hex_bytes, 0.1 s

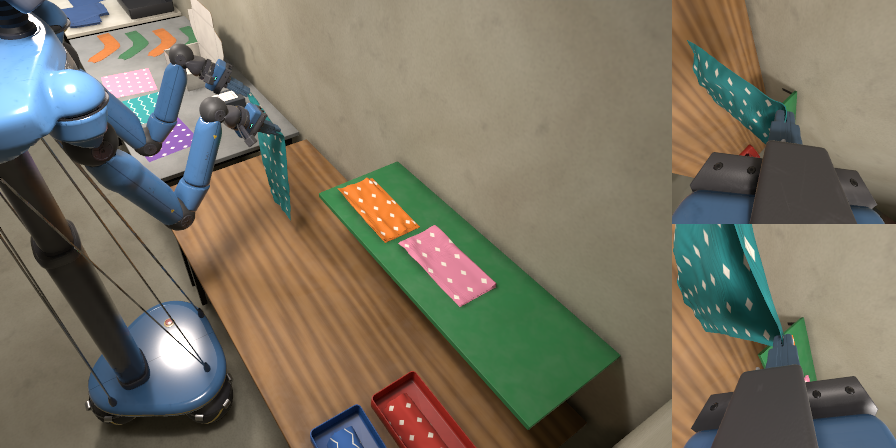R -171 842 1223, 66 58 48, 54 -81 24, 2. L -284 826 1416, 82 57 7, 56 -82 11, 2. Base. Camera 1348, 1 72 70, 100 -2 0

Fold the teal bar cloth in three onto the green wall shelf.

7F88277D37D87C87C3FFF80B7F87E17D07DB77BFEA800800800
